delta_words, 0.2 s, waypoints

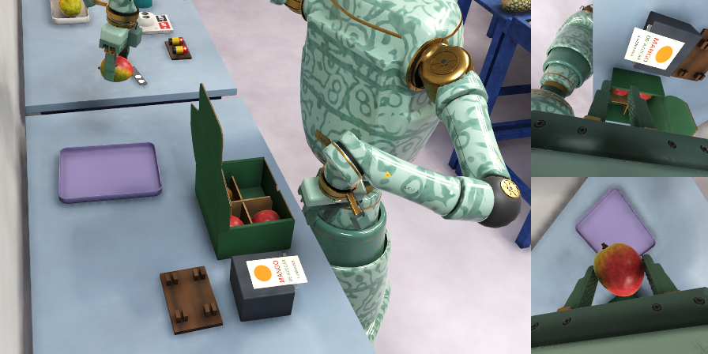R -280 713 1252, -17 98 4, 23 0 97, 63. L 177 795 881, -9 94 32, -96 0 -27, 26. Base. Camera 1822, 6 62 78, 100 -9 0

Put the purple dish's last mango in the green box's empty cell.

R right 1 up 1 close 3 L right 1 tipaway 0 B490512486
